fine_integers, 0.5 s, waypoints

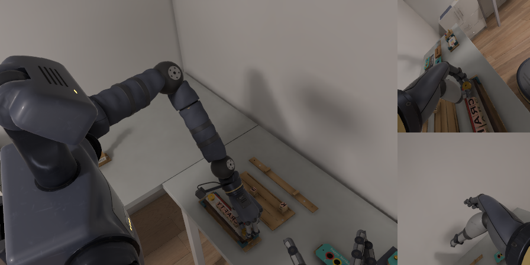R 418 -276 1305, 50 87 3, 85 -50 20, 96, tips 15 -12 123, 21 106 124, 4 106 125, -13 107 122, -28 104 102. L 444 55 866, 1 -6 -100, -17 98 -6, 16, tips 15 -31 124, 24 -64 126, 7 -60 125, -10 -41 57, -22 -41 51. Camera 145 -516 1878, 24 70 -67, 90 -42 -12
41809,-27645,130501,-15025,-10775,-17416,9600,1494,-1202,12307,2112,10563,12425,394,10632,12533,-1255,10667,12163,-2815,10435,10223,44385,5480,86629,-2754,31203,-877,1597,1508,-3097,12402,2386,-6352,12576,655,-6037,12505,-973,-4142,5660,-2181,-4140,5122

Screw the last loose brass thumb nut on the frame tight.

41764,-27669,130516,-15021,-10779,-17419,9600,1492,-1200,12307,2112,10562,12425,393,10631,12533,-1256,10666,12164,-2815,10434,10224,44395,5326,86679,14109,28389,-808,99,1616,-4151,12102,2269,-5655,12338,633,-5538,12301,-1021,-4361,5531,-2130,-4081,5132
